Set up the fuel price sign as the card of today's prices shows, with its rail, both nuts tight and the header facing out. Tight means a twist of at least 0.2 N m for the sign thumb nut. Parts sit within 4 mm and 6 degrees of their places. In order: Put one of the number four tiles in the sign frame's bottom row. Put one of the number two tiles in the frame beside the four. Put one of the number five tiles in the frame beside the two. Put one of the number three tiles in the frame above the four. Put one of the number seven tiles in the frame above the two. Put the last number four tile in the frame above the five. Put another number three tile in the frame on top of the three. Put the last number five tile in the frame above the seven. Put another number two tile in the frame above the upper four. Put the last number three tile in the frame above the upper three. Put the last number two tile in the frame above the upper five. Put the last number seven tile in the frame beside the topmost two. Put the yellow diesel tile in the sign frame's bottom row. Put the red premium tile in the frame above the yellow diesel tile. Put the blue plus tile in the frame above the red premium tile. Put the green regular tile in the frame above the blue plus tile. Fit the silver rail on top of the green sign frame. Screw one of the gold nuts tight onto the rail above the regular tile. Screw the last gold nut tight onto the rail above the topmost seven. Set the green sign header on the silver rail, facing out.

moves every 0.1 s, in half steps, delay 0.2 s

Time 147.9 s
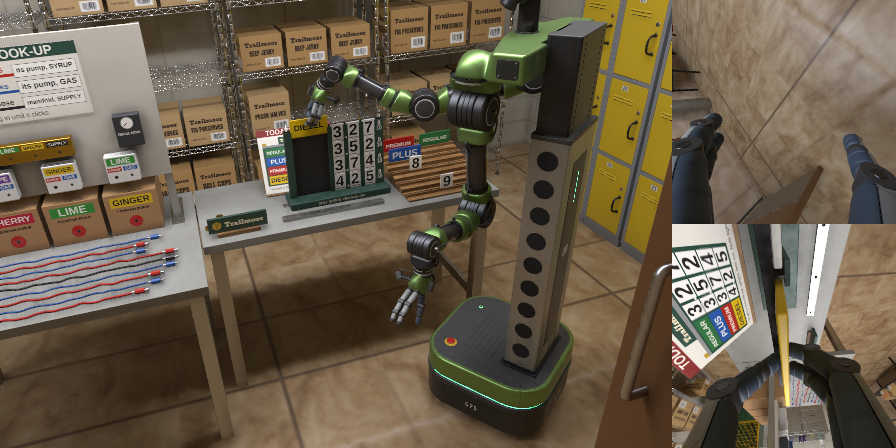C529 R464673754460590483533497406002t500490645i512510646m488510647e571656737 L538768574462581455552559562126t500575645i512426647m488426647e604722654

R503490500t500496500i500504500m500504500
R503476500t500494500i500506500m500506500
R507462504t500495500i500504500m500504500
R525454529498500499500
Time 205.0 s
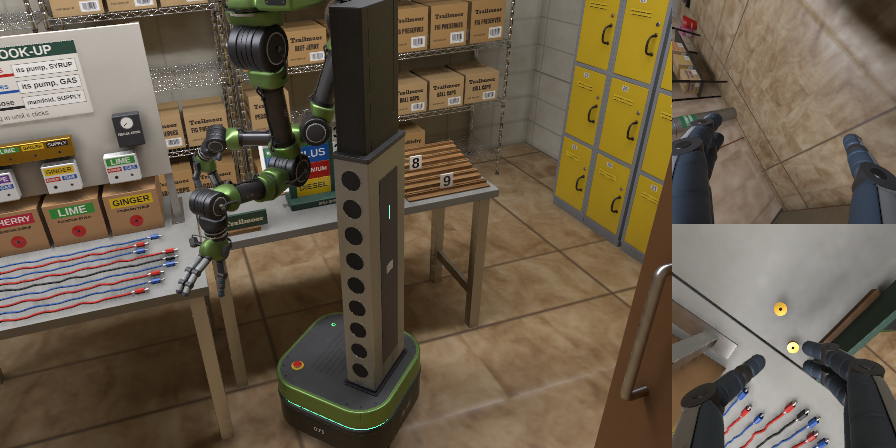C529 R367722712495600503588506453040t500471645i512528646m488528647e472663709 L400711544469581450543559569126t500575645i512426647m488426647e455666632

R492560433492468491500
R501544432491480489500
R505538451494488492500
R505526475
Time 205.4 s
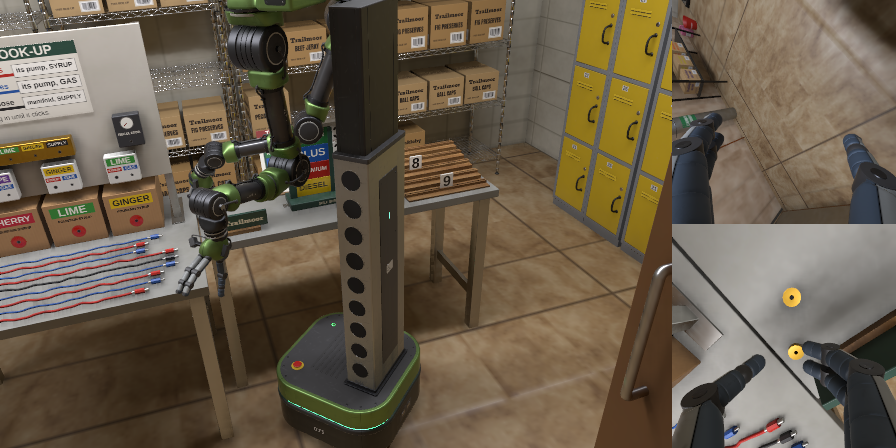C529 R363736707496600503596504472040t500471645i512528646m488528647e466660708 L400711544469581450543559569126t500575645i512426647m488426647e455666632

hold
R503504497497500500500
hold
hold
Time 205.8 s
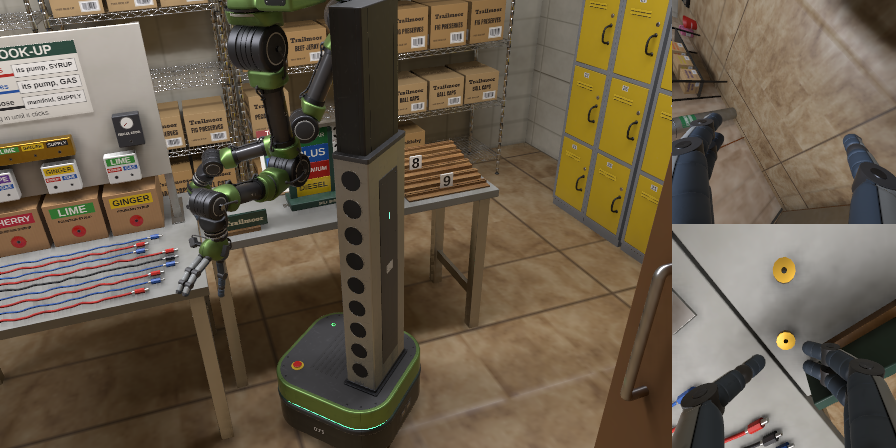C529 R363741701500600501597500477040t500471645i512528646m488528647e463659706 L400711543469581450543559569126t500575645i512426647m488426647e455666632

hold
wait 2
R500498500
hold
hold
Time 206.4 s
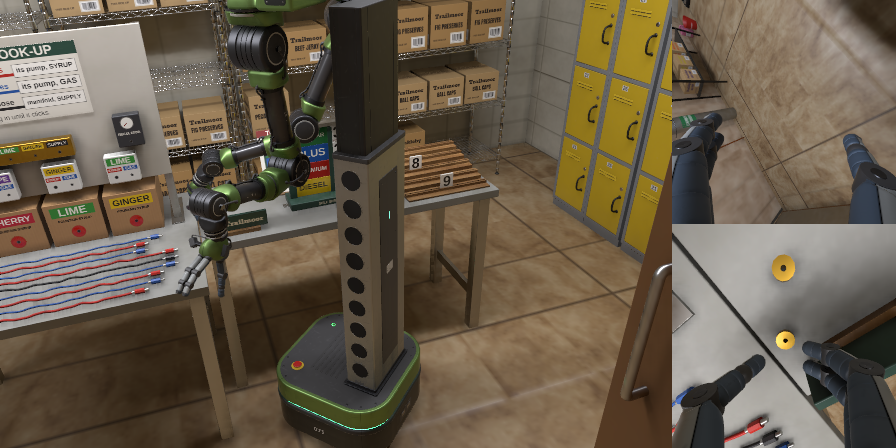C529 R363741700500600500597500477040t500471645i512528646m488528647e462659706 L400711544469581450543559569126t500575645i512426647m488426647e455666632

hold
hold
R505514504
R506530508
R508544512
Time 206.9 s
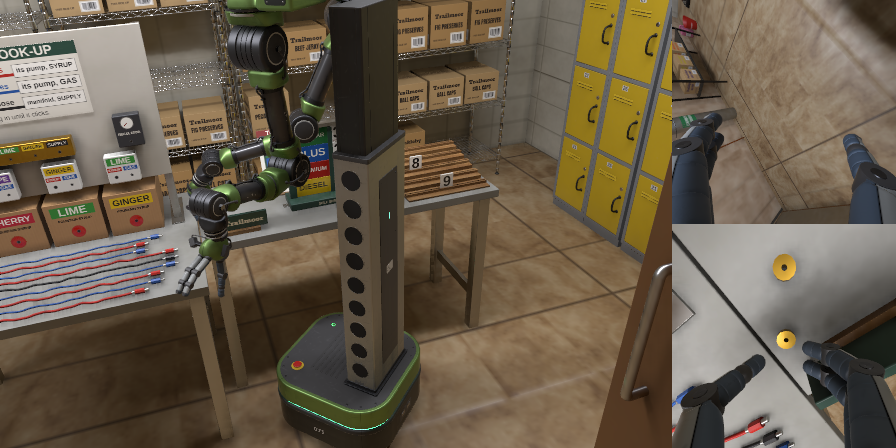C529 R363741700500600500597500477040t500471645i512528646m488528647e462659706 L400711544469581450543559569126t500575645i512426647m488426647e455666632

R508548512
R506544508
R505536504t500504500i500496500m500496500
R503524503i500495500m500495500
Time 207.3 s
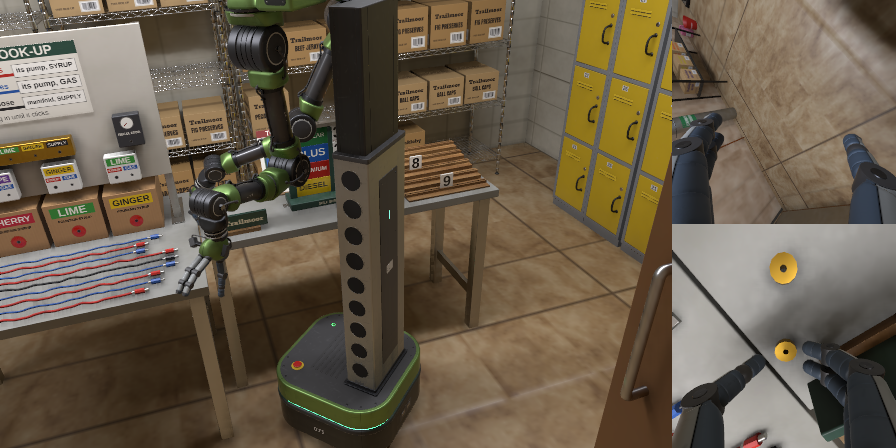C529 R364748702500600500597500477040t500471645i512528646m488528647e460658706 L400711544469581450543559569126t500575645i512426647m488426647e455666632

R503514500t500504500m500495500
Rt500504500i500495500m500495500
R503502500t500504500i500495500m500495500
Rt500504500m500495500
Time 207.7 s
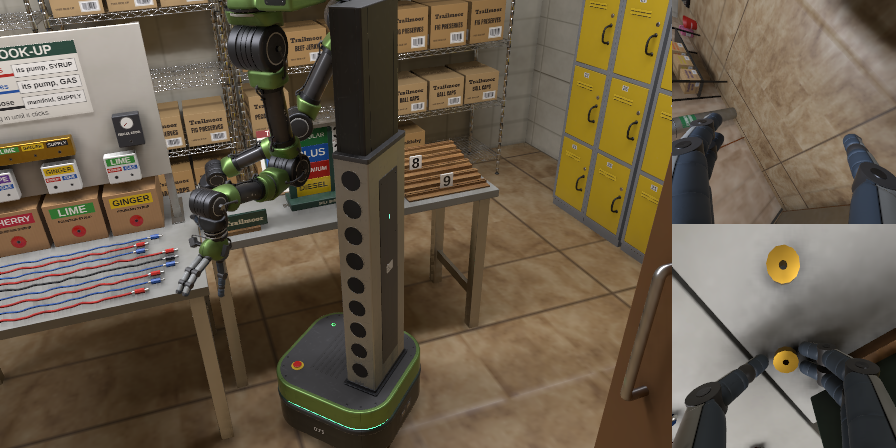C529 R364752702500600500597500477031t500475645i512523646m488523647e458657706 L400711543469581450543559569126t500575645i512426647m488426647e455666632

Rt500504500i500496500m500495500
Rt500504500i500496500m500495500
Rt500504500i500496500m500495500
Rt500504500i500496500m500495500
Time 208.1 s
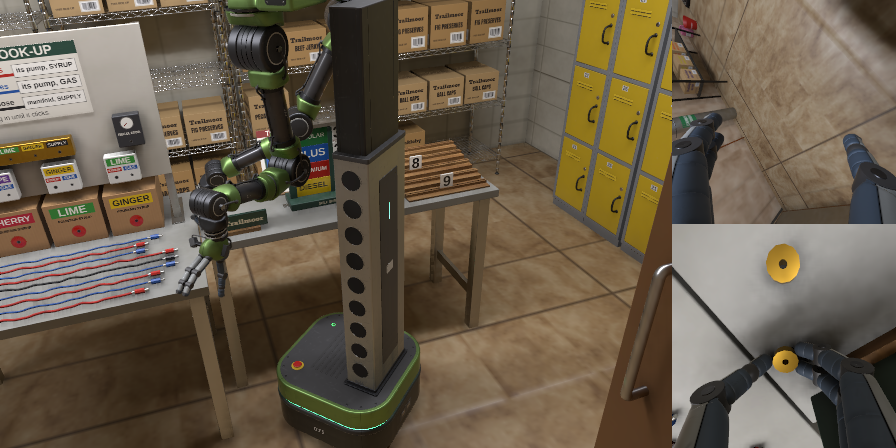C529 R364752702500600500597500477023t500479645i512520646m488518646e458657706 L400711544469581450543559569126t500575645i512426647m488426647e455666632

Rt500499500i500501500m500498500
Rt500503499i500498499m500498499
Rt500506497i500496498m500496498
Rt500509497i500493498m500495498
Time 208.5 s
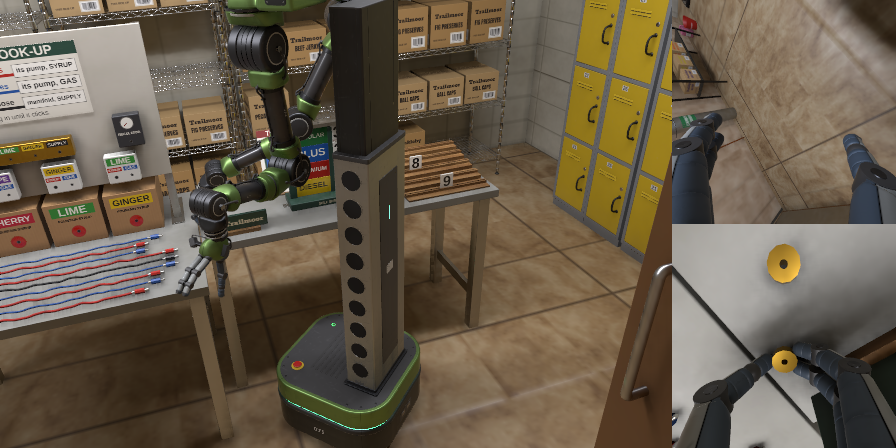C529 R364752702500600500597500477019t500480645i512518647m488516647e458657706 L400711544469581450543559569126t500575645i512426647m488426647e455666632

hold
Rt500507498
R503492503m500495498
R503476503
R502450510501502498500
